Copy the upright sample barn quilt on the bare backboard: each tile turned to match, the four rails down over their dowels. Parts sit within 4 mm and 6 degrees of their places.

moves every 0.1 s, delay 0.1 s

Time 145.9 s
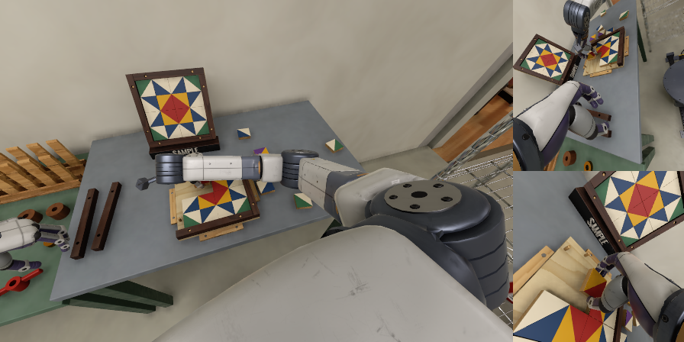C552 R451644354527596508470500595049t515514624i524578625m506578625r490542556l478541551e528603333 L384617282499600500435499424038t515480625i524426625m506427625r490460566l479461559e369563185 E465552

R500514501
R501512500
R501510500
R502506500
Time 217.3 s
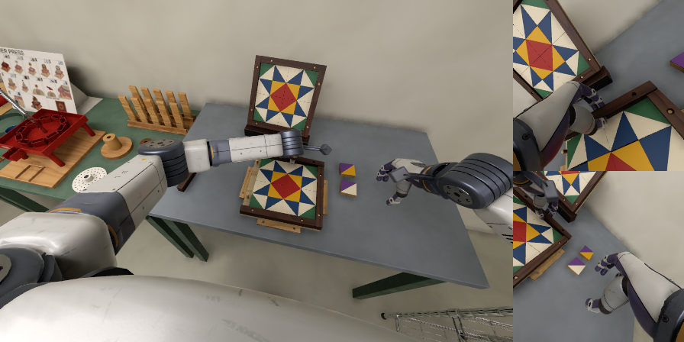C553 R590617323500600500513500599060t515509624i524585625m506585626r490540566l479539560e634584231 L536645376506600506479507403017t515469624i524436626m506436625r490457556l478458551e447590325 E512553

hold
L499505500
L500506500
L500507500
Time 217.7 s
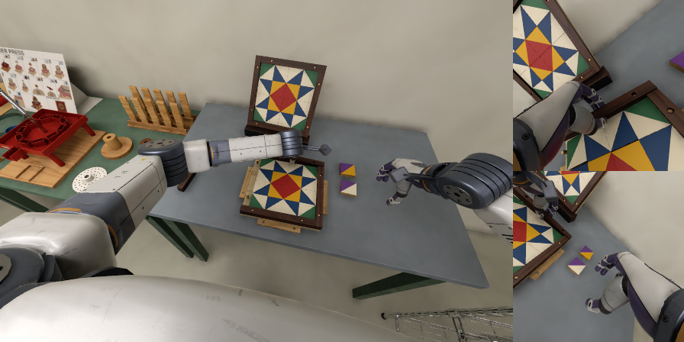C553 R590617323500600500513500599060t515509624i524585625m506585626r490540566l479539560e634584232 L536646376506600507478508403017t515469624i524436626m506436625r490457556l478458551e447590325 E512553

L500500500
hold
hold
hold
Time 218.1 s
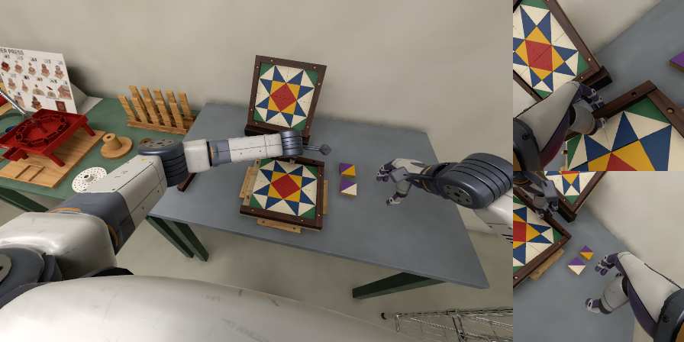C553 R590617323500600499513501599060t515509624i524585625m506585626r490540566l479539560e634583231 L535645376506600506478507403018t515469625i524437626m506436625r490457556l478458551e447590324 E512553

hold
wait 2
L500500500
hold
hold
